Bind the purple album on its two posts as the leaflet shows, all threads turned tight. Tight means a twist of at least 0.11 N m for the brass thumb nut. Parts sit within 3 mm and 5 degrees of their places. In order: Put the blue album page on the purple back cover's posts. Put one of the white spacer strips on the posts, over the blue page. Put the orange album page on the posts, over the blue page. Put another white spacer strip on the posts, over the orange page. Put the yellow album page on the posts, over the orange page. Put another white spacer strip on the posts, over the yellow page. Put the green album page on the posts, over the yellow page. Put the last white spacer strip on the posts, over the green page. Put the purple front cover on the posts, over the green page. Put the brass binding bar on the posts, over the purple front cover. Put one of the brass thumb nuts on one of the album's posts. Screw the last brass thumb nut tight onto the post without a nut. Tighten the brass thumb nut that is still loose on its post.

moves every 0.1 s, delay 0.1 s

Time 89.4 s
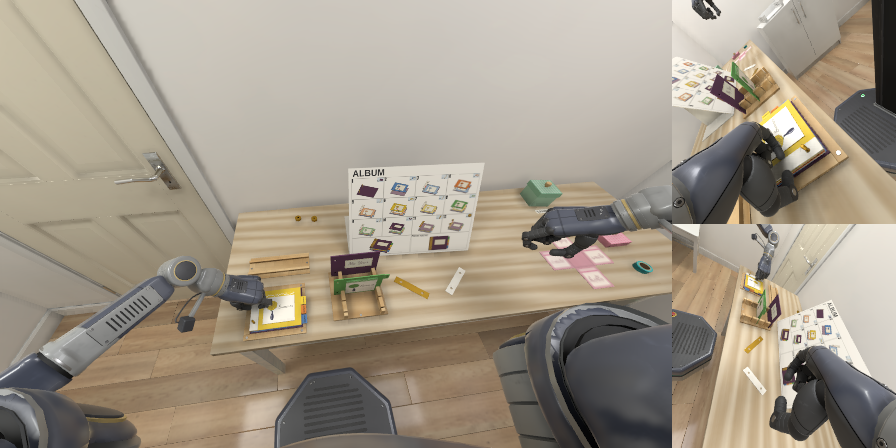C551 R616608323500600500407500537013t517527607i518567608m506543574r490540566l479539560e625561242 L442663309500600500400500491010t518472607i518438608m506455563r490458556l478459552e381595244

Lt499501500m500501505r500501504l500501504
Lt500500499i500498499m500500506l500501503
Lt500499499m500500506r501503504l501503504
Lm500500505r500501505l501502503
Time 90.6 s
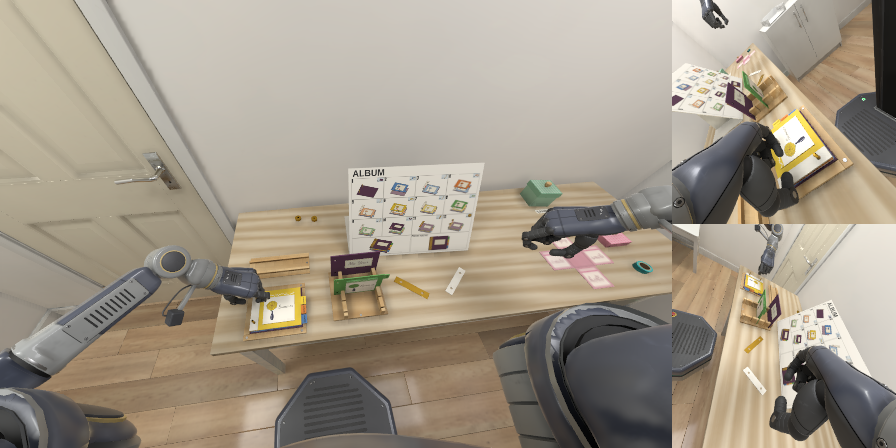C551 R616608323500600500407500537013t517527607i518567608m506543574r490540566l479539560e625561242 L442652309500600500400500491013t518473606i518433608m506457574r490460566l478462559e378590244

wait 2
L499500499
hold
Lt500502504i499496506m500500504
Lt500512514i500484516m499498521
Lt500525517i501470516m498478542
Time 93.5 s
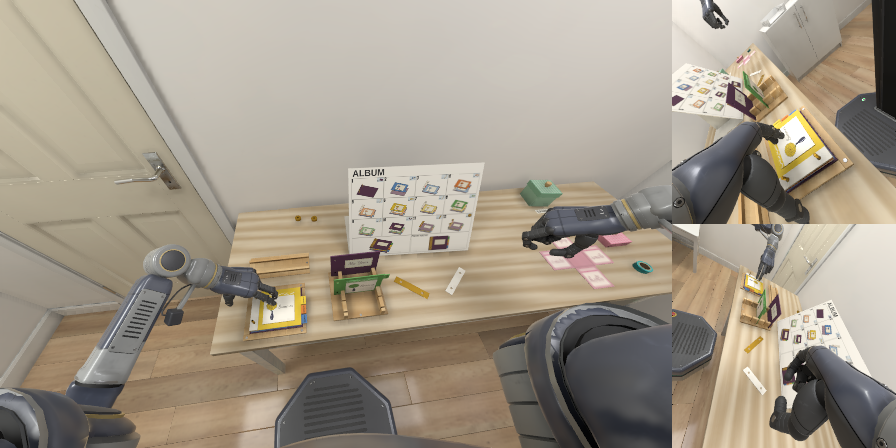C551 R616608323500600500407500537013t517527607i518567608m506543574r490540566l479539560e625561242 L442652309500600500400500491096t515512623i524394624m506394625r490460566l478462559e399617238

hold
L505498501497494496500t500489502i500512502m500506500
L510497502493489491500t500483502i500517502m500512500
L512497503492487490500t500485501m500512500
L511498503492487490500t500490500i500510500m500512500
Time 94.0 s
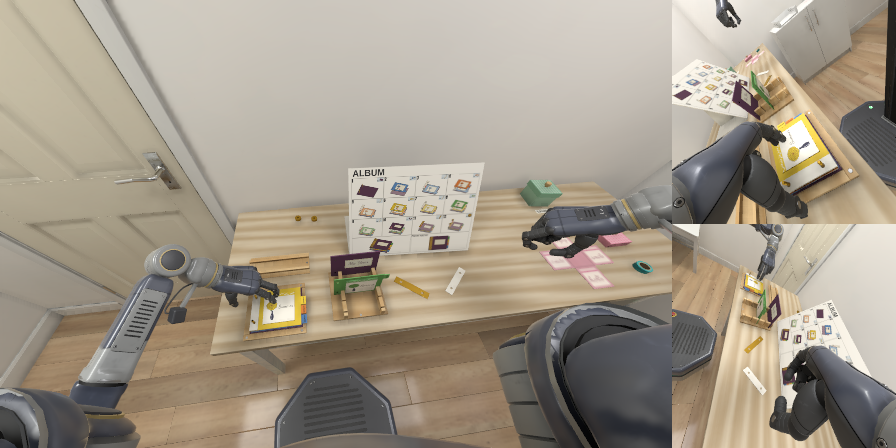C551 R616608323500600500407500537013t517527607i518567608m506543574r490540566l479539560e625561242 L445651309506600495402505482085t515502625i524405626m506400625r490460566l478462559e400618238

L511498502493487490500t500491500i500510500m500512500
L511497502493487490500t500488500i500510500m500512500
L512497502492487490500t500489500i500510500m500512500
L512498502492487490500t500491500i500512500m500512500
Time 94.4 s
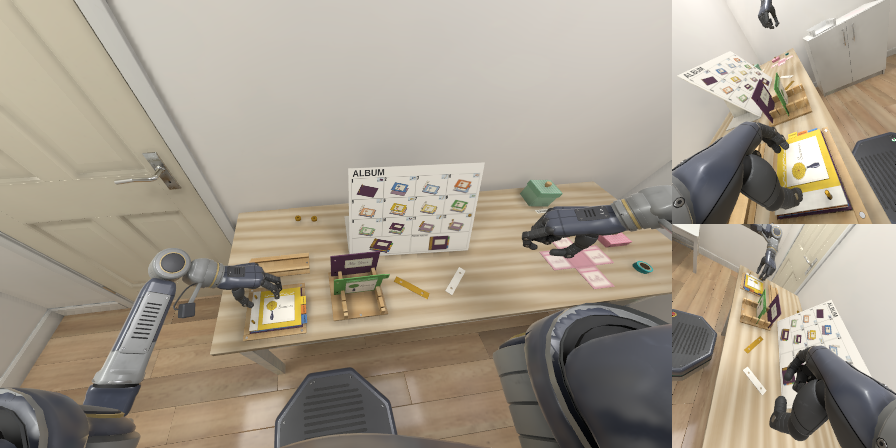C551 R616608323500600500407500537013t517527607i518567608m506543574r490540566l479539560e625561242 L451650311524596486409517462056t515488625i524419626m506416626r490460566l478462559e406622236

L511498502493487490500t500491500i500513500m500512500
L511498502493487490500t500490500i500514500m500513500
L512498502492487490500t500489499i500507499m500512499
L512498502492487490500t500495499i500505499m500506499e517507492
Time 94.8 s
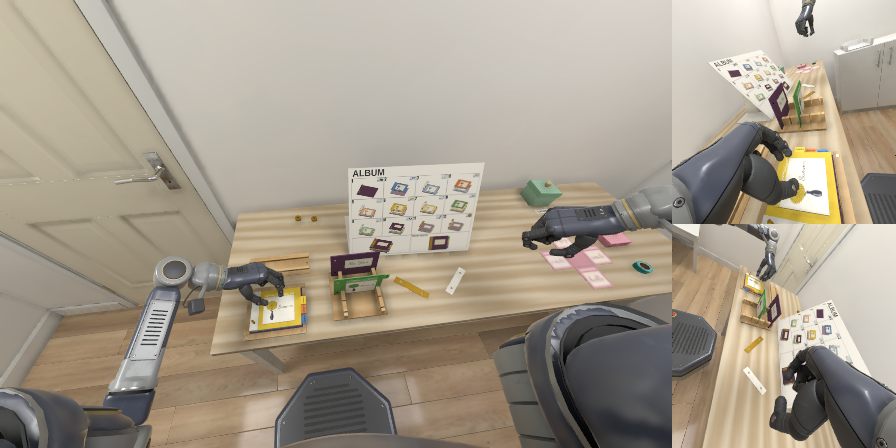C551 R616608323500600500407500537013t517527607i518567608m506543574r490540566l479539560e625561242 L457649312541589482422524442028t515476625i524434626m506432626r490460566l478462559e413626234

L511498502493487490500t500495500m500504500
L511498501493488490500t500497500
L512498501492488491500t500497500i500501500
L512498501492487491500t500496499i500503500m500503499l501499500e529506491
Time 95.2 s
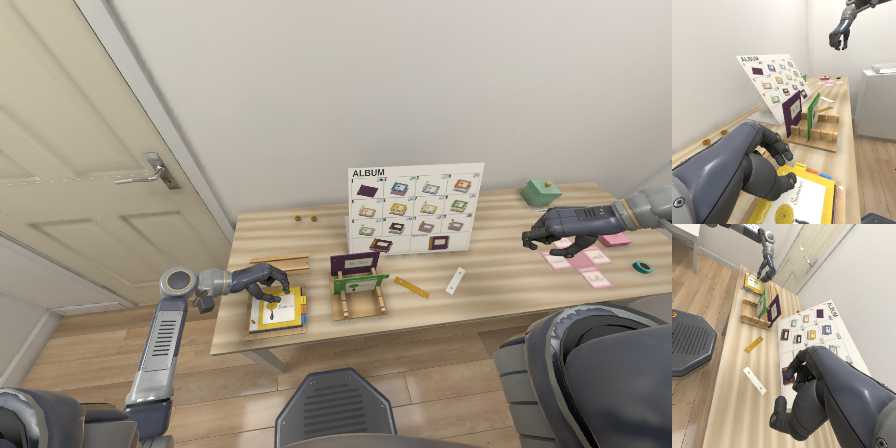C551 R616608323500600500407500537013t517527607i518567608m506543574r490540566l479539560e625561242 L463648313559579482440527425015t515469625i524439625m506439625r490460566l478462559e423629230

L511497501493487490500t500499500i500499500m500501500e507499485
L511497501493487490500i500499500m500499500e473489480
L511499500492487490500i500499500e458483480
L511499500492487490500m500499500e463482484
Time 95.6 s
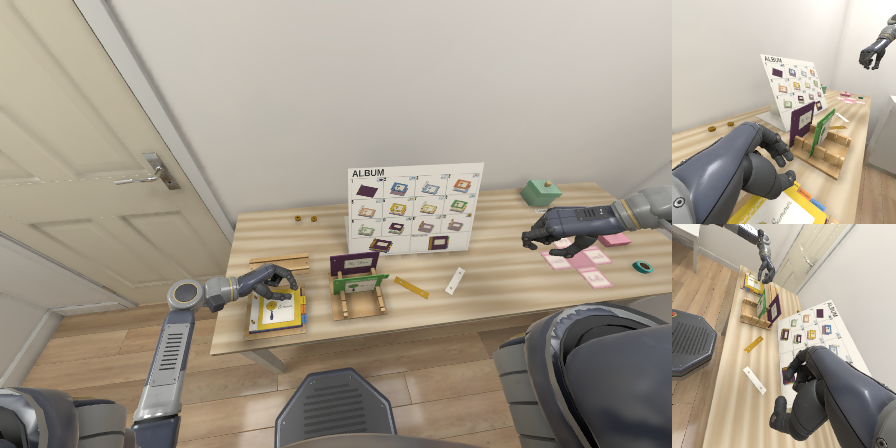C551 R616608323500600500407500537013t517527607i518567608m506543574r490540566l479539560e624561242 L469646314573567486460525412012t515467624i524439625m506441625r490460566l479461559e424629223

L512499500492487490500e470483488
L512498501493487490500e476485491
L512498501493487490500e482487493
L513498500493487490500e485488495
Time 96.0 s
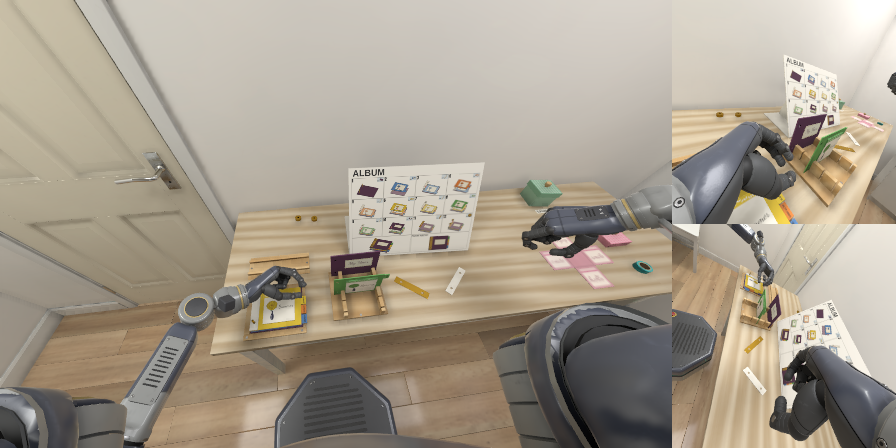C551 R616608323500600500407500537013t517527607i518567608m506543574r490540566l479539560e625561242 L475645315584554494482518403012t515467624i524440625m506440625r490460566l479461559e411621218

L512498500493487490500e485489498
L514499500493487490500e485491502
L522503502493489491500e488496511
L527505503495491493500e493500518
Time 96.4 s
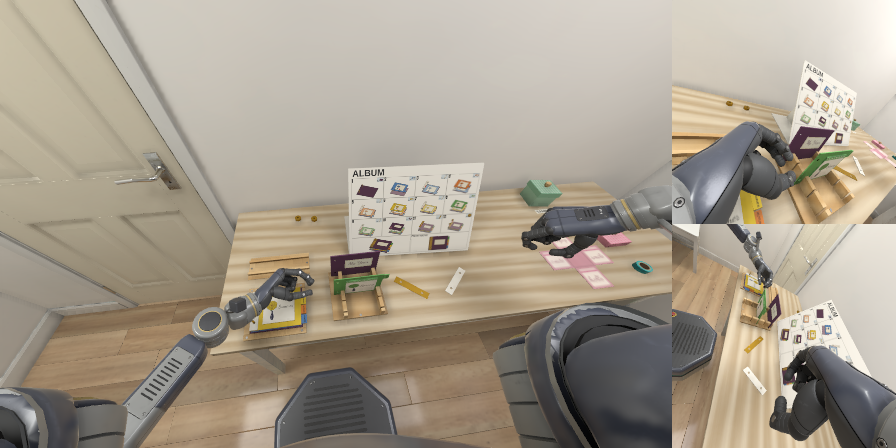C551 R616608323500600500407500537013t517527607i518567608m506543574r490540566l479539560e625561243 L482644317591540506504507400012t515467624i524440625m506440625r490460566l479461559e404617217

L518504501498495497500e497501513
L506502499499498500500e499501504
Le500501500
Le500500500
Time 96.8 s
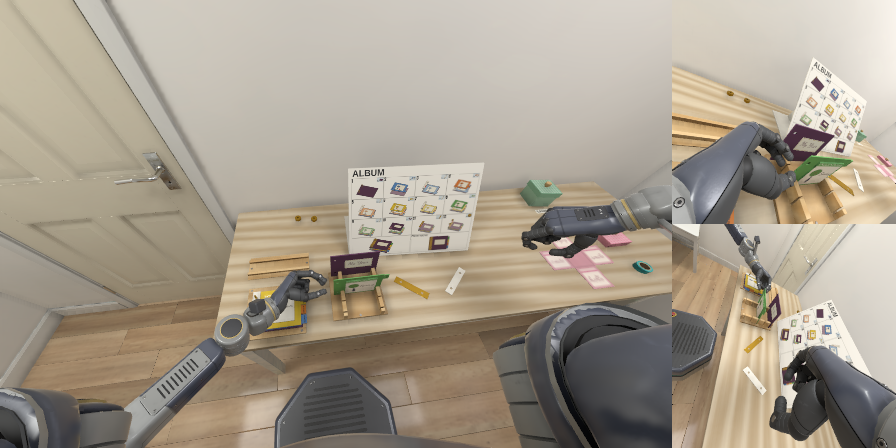C551 R616608323500600500407500537013t517527607i518567608m506543574r490540566l479539560e625561242 L490646317593535512513501401012t515467624i524440625m506440625r490460566l479461559e401617222

L498499499
hold
Le500500501
Le496498505
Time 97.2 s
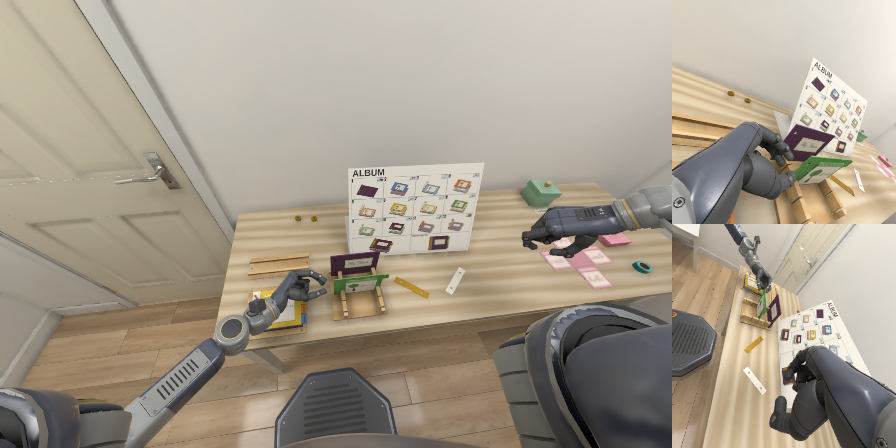C551 R616608323500600500407500537013t517527607i518567608m506543574r490540566l479539560e625561242 L490646318593535512513501401012t515467624i524440625m506440625r490460566l479461559e402617222

Le492495508
Le492495509
Le493496507
Le495497506
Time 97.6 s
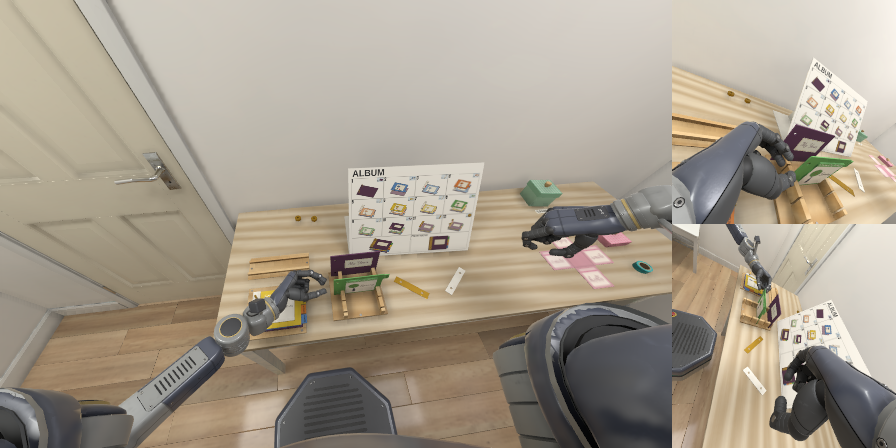C551 R616608323500600500407500537013t517527607i518567608m506543574r490540566l479539560e625561242 L489646318593535512513501401012t515467624i524440625m506440625r490460566l479461559e399615225

L500499499e497497505
Le499499502
hold
hold
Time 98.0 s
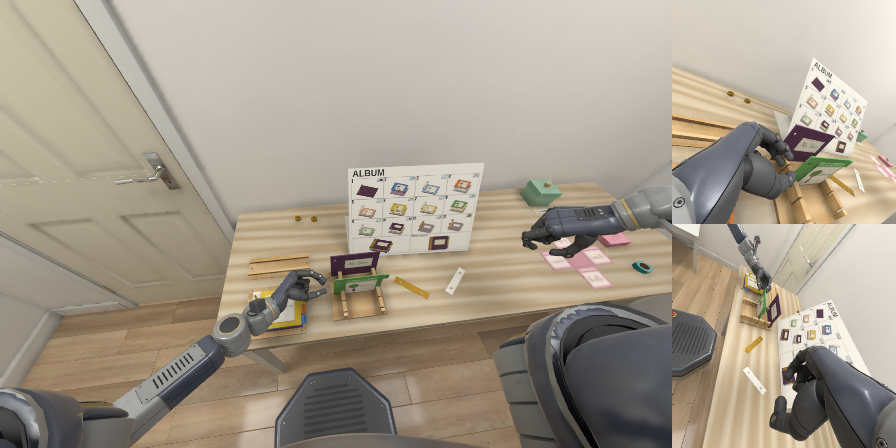C551 R616608323500600500407500537013t517527607i518567608m506543574r490540566l479539560e625561242 L490646318593535512513501401012t515467624i524440625m506440625r490460566l479461559e397614227

hold
L508504500502500499500e509508500
L517507501503500499500e518515499
L520507501e519514501
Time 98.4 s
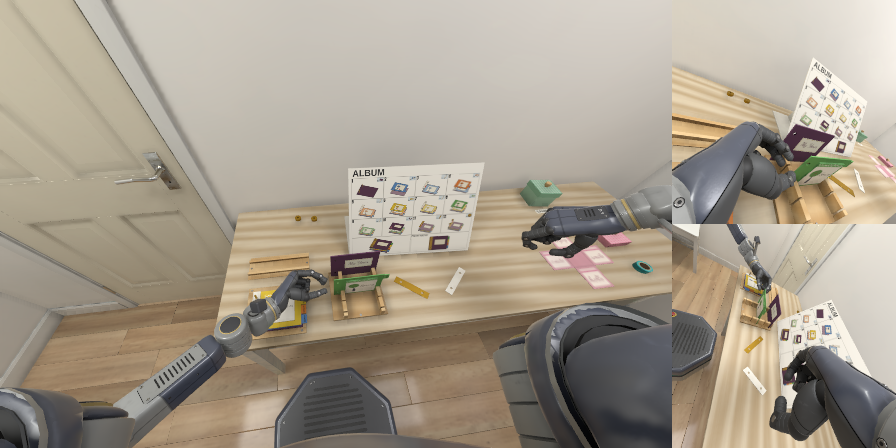C551 R616608323500600500407500537013t517527607i518567608m506543574r490540566l479539560e625561242 L491647318593534513513502401012t515467624i524440625m506440625r490460566l479461559e399615227

L517506501
L510504500
hold
hold
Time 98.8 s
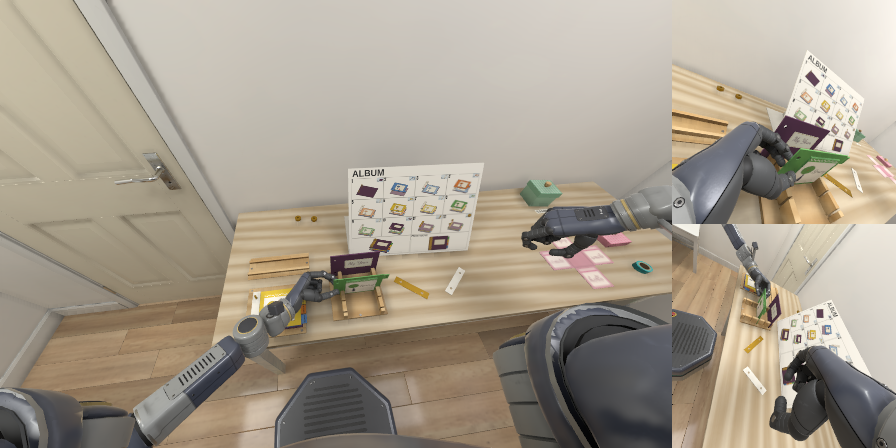C551 R616609323500600500407500537013t517527607i518567608m506543574r490540566l479539560e625561242 L498650319593534513513504401012t515467624i524440625m506440625r490460566l479461559e405620228

hold
hold
hold
hold
hold
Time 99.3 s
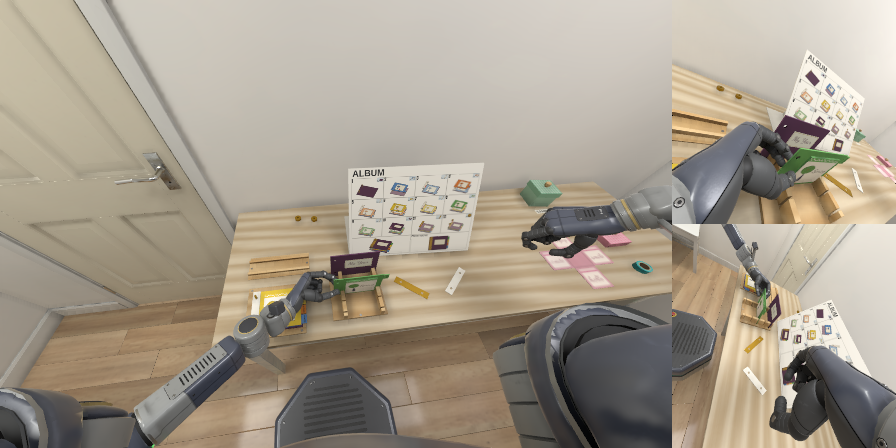C551 R616608323500600500407500537013t517527607i518567608m506543574r490540566l479539560e625561242 L498650319593534513513504401012t515467624i524440625m506440625r490460566l479461559e405620228

hold
Lt500495500i500504500m500505500
hold
Lt500495500i500505500m500505500
Lt500495500i500505500m500505500
Lt500495500i500505500m500501500
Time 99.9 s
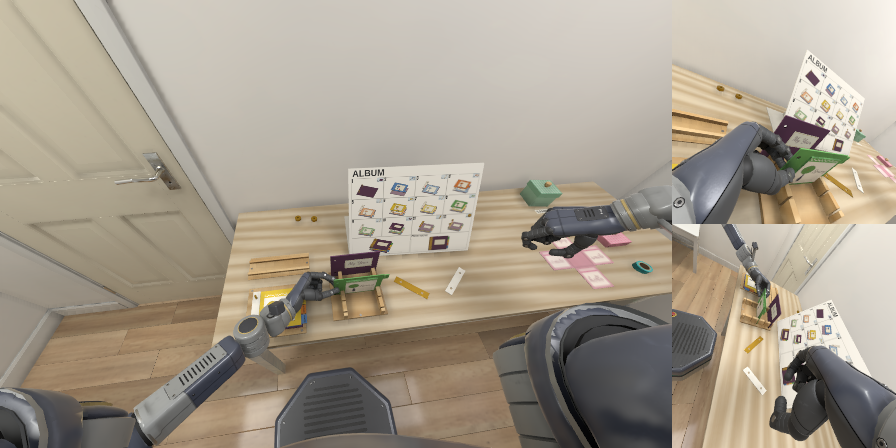C551 R616608323500600500407500537013t517527607i518567608m506543574r490540566l479539560e625561242 L498650319593534513513504401002t515461625i524444626m506445626r490460566l479461559e405620228

Lt500498500i500501500m500501500
Lt500495498i499503499m500504498r500500499
Lt501490495i498505497m499507496r500500497l500500497
Lt501487495i498507497m499508496
Lt501489495i498507497r500500497
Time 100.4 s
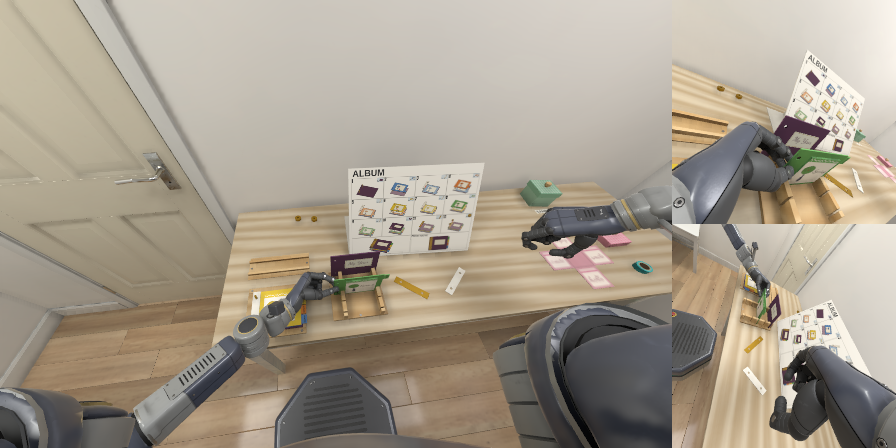C551 R616608323500600500407500537013t517527607i518567608m506543574r490540566l479539560e625561242 L498650319593534513513504401000t515459624i524445626m506445626r490460565l479461558e405620228

Lr500500497l501500498
Ll501499498
Lr500500497l501499498
Ll500500498e504502495
Lt501489496r500499497l500500498
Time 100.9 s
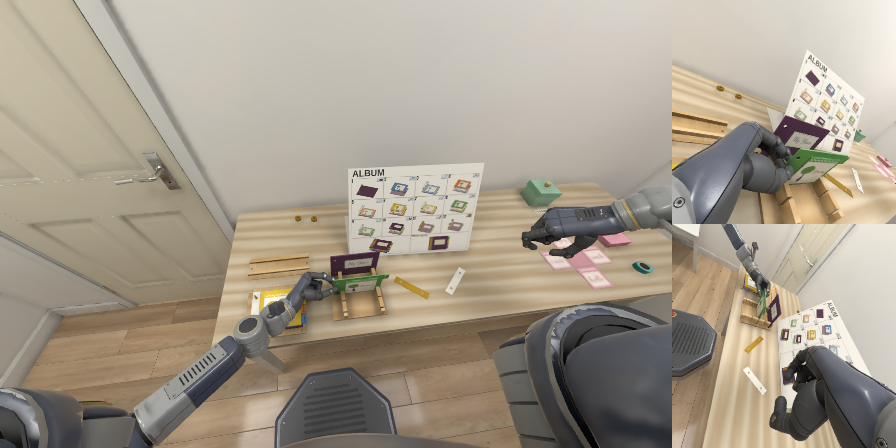C551 R616608323500600500407500537013t517527607i518567608m506543574r490540566l479539560e625561242 L498650319593534513513504401000t515458623i523446625m506446625r490460560l479460554e406621227

Le505503495
hold
Lr499499498l500499499
hold
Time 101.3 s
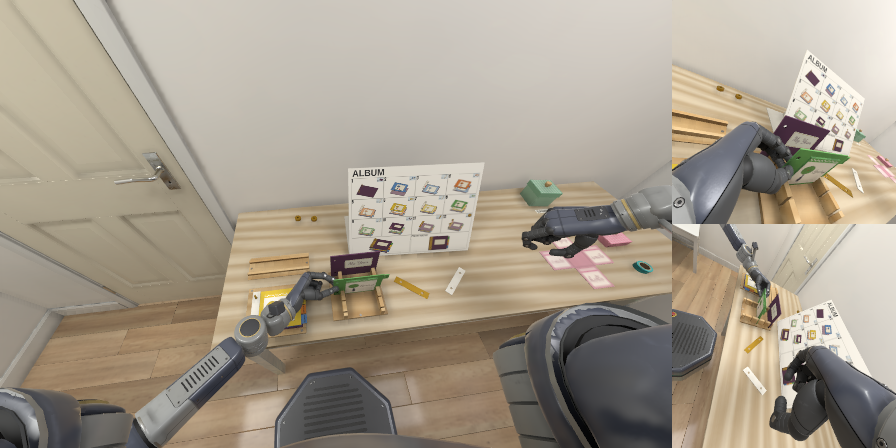C551 R616608323500600500407500537013t517527607i518567608m506543574r490540566l479539560e625561242 L498649319593534513513504401000t515458623i523446625m506446625r490459558l479460553e407621225

hold
L498485498r500498499l500499499
L498469498
L499457499
L498449499
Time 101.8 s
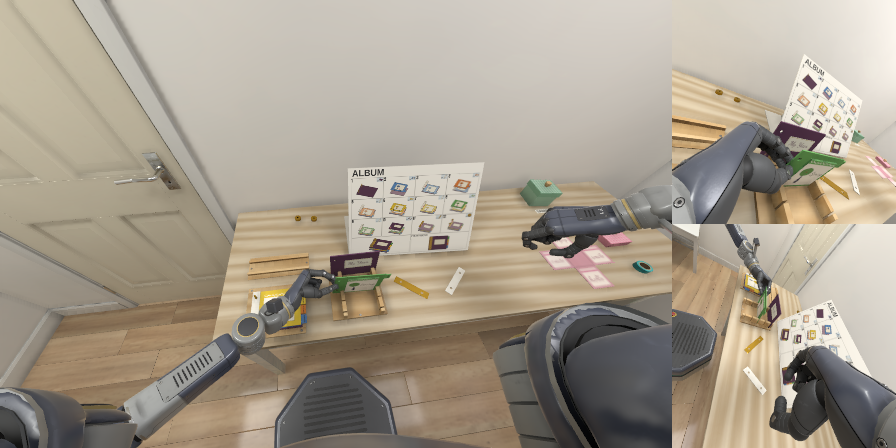C551 R616608323500600500407500537013t517527607i518567608m506543574r490540566l479539560e624561242 L498643319593535513513504401000t515458623i523445625m506445626r490457556l478458551e397616234

L499446499
L501446499
L502458498
L501481498
